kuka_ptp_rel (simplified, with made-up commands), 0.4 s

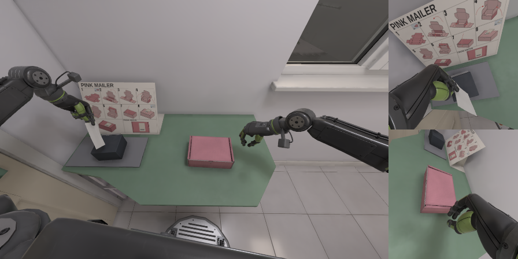R joints 77 57 -88 103 96 -48 -25, 471 -175 922, 0 0 -100, 42 91 0, 6, tips 15 36 124, 24 57 125, 6 57 125, -10 40 66, -22 39 60. L joints 64 81 -55 81 88 -85 27, 422 514 996, -35 -34 -87, -82 -35 46, 0, tips 11 -53 120, 20 -43 122, 6 -44 66, -10 -41 58, -21 -40 53. Torso joints 439. Base. Head 9 49. Camera 99 13 1405, 65 10 -75, 15 -99 0

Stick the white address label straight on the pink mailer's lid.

R: PTP_REL {A1 0.60, A2 -2.18, A3 -0.15, A4 -1.78, A5 -0.54, A6 -1.10, A7 0.92}
R: GRIP(5.7)
L: PTP_REL {A1 -0.30, A2 0.42, A3 0.15, A4 2.52, A5 -0.21, A6 0.84, A7 0.29}
L: SET_thumb({thumb_x -0.9, thumb_y 4.6, thumb_z 1.8})
L: SET_index({index_x -0.7, index_y -4.3, index_z 1.5})
L: SET_middle({middle_x -0.1, middle_y -0.6, middle_z -1.4})
L: SET_ring({ring_x -1.0, ring_y -1.8, ring_z -1.4})
